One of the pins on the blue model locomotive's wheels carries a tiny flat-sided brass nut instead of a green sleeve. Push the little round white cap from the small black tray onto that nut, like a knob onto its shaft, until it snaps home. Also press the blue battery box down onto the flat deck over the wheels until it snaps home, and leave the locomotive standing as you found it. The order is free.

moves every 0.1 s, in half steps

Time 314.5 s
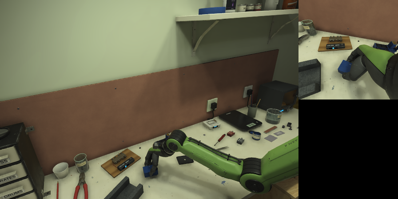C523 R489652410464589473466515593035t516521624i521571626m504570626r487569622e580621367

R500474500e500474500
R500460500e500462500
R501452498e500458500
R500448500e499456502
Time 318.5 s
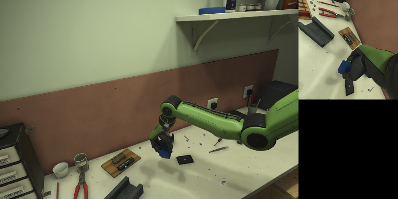C523 R508625408535593493417535544034t515521624i521570626m504570626r487569621e576578369

R516508495500466481500
R518510495499466483500
R518510495499466483500
R518508497497468482500t501518496m501494498r500499500
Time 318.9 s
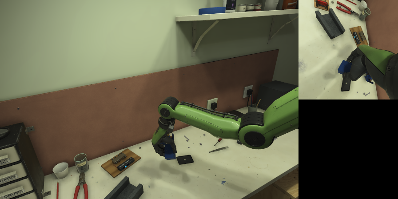C523 R512627408548588503414546523034t515521624i521570626m504570626r487569621e574577370

R518508497496468484500
R518510495496466484500
R518510495495466484500
R518508497495466484500
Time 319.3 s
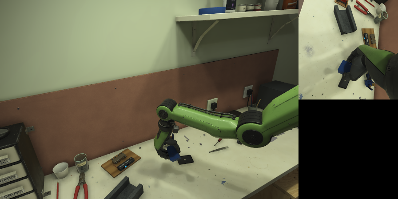C523 R516629407556582513417556500034t515521624i521570626m504570626r487570622e573576370

R518508497494466486500
R520508496492466485500
R520508496492468485500
R520508498491468487500
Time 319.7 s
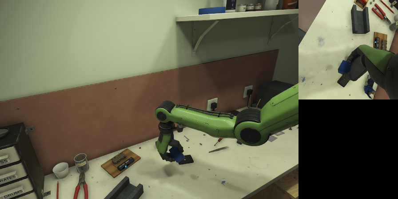C523 R521631407560577523427564478034t515521624i521570626m504570626r487570622e571575370

R520508498490466486500
R519508500490466486500
R519508500490466486500
R521508500489468488500
